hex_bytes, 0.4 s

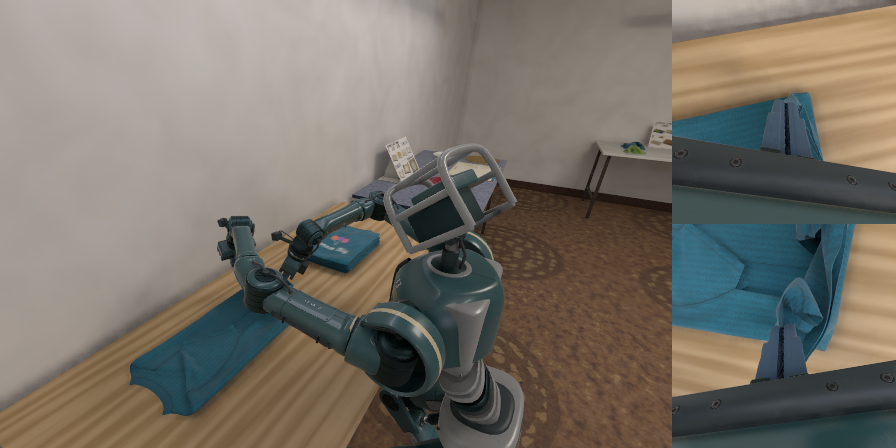R -164 611 858, -45 89 8, 19 0 98, 3. L -342 610 975, -29 86 41, 82 0 57, 2. Base. Camera 1530, 0 43 90, 100 -1 0

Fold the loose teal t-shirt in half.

800800800800800800FBB800800800800800800F927BDB657FF
